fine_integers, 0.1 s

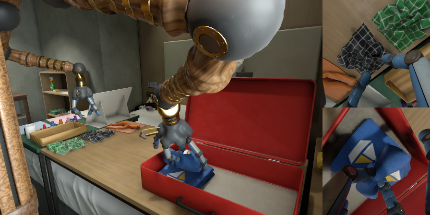R 424 -337 129, 37 11 -92, 93 -2 37, 1, tips 0 -12 178, 116 0 177, 1 9 181, -116 0 177. L 483 435 178, 0 -1 -100, -100 -6 0, 40, tips 0 30 179, 146 0 158, 0 -30 178, -146 0 157. Base. Camera -184 -768 502, 75 63 -23, 64 -77 -4
42407,-33659,12876,20553,20581,5190,104,0,-1177,17764,11573,3,17667,107,887,18057,-11560,3,17675,48335,43473,17829,22815,-21552,119,4030,0,3011,17878,14593,-1,15770,31,-2979,17841,-14635,3,15730,0,0,0

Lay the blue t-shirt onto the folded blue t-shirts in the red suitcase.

41537,-33729,12369,20814,20770,5118,0,0,1039,16277,11544,3,17680,-39,-2870,15143,-11532,3,17668,48334,43476,17837,22810,-21547,127,4073,0,3073,17903,14589,-1,15778,31,-3069,17906,-14633,4,15741,13,11,4
